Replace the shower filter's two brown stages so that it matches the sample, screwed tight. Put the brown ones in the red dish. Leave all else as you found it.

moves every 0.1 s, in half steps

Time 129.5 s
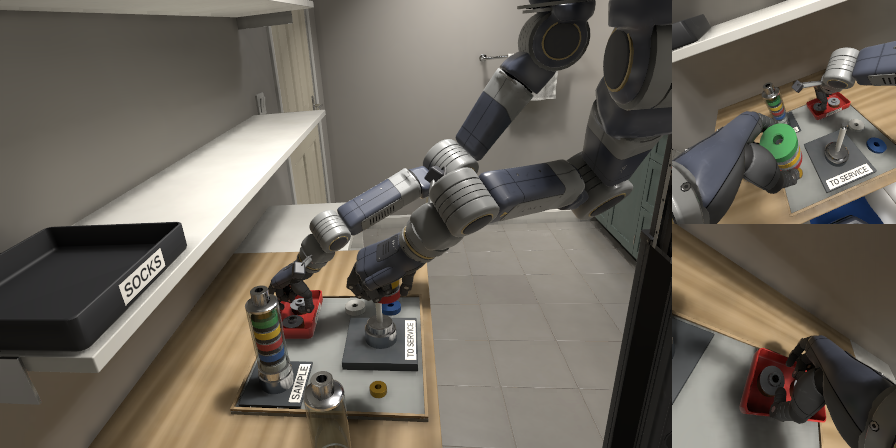C524 R462643459500600500409500541021t516522606i517572607m506544574r490540566l479539560e557572479 L513598403505593537599500486041t515483624i523427625m506426625r490457556l478458551e600566418

R502500498500534500500
R502500498500536500500
R502502498500534500500
R502508498500528500500
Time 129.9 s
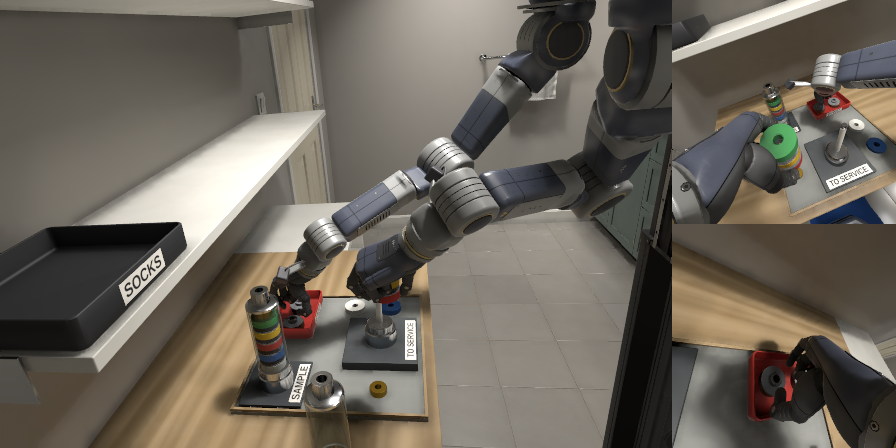C524 R462644459499600500423500563021t516522606i517572607m506544574r490540566l479539560e553569472 L513598403505593537599500486041t515483624i523427625m506426625r490457556l478458551e600566418

R502514498500522500500
R504522498500512500500 Lt500477495
R504524500t501504500i500496500
R502518500500500500500t501512500i501489500
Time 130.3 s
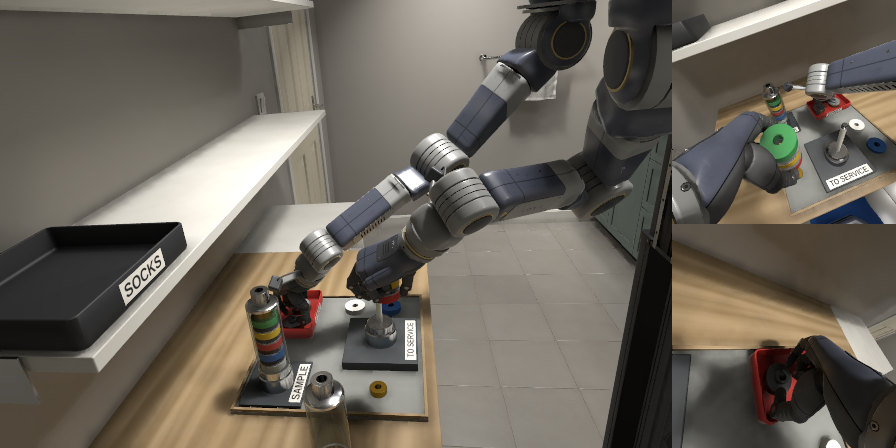C524 R462649459500600500430500571020t516522606i517571607m506544574r490540566l479539560e549565466 L513598403505593537599500486041t515483624i523427625m506426625r490457556l478458551e600566418

R502508500t501505499i501496499m500500499r500500499l500500499
R502502500t500499500i500498500m500499500r499500500l501500500
R504500500t500498500i500498500
Rt501506498i502489497m500500498r500500498l500500499
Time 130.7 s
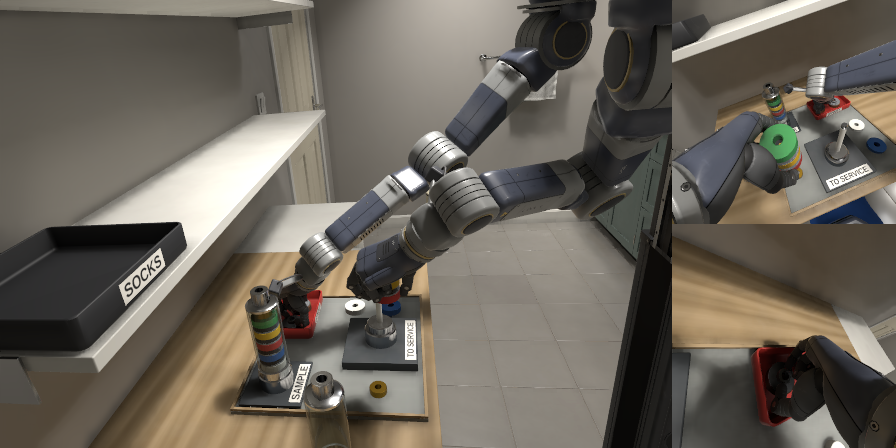C524 R462650459500600500430500571013t517527606i518565607m506543574r490540566l479539559e548563464 L513598403505593537599500486041t514483624i523427625m506426625r490457556l478458551e600566418

Rt502516493i504482491m500500497r500500497l500500497
Rt502520491i504481489m500500497
Ri501482489m500500497r500500497l501500497
Rt503521490i498480488m500500497r500500497 Lt502476495
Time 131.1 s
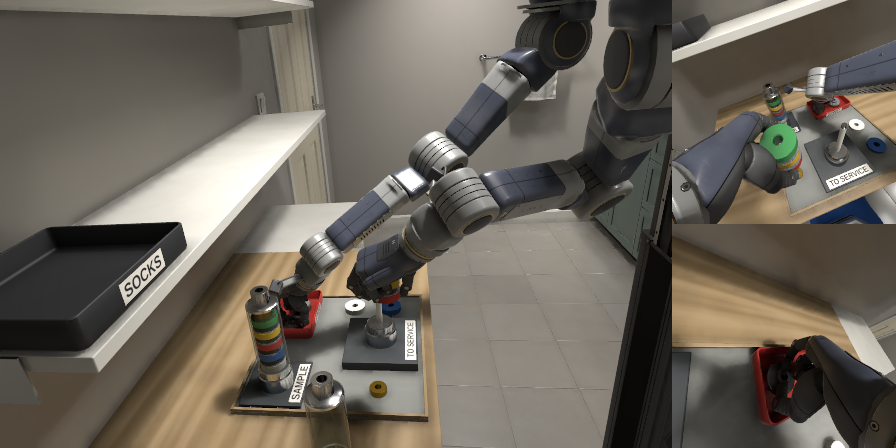C524 R462650459500600500430500571008t517529606i520562607m506543571r490540563l479539556e548564464 L513598403505593537599500486041t514483624i523427625m506426625r490457556l478458551e600566418

Rt503520490i502480488m500500497l501501498
Rt503518490i504481489m500500497r500500497l500501498
Rt502516491i503482490m500500497l500500498
Rt502513493i503485492m500500497r500501497l500500498
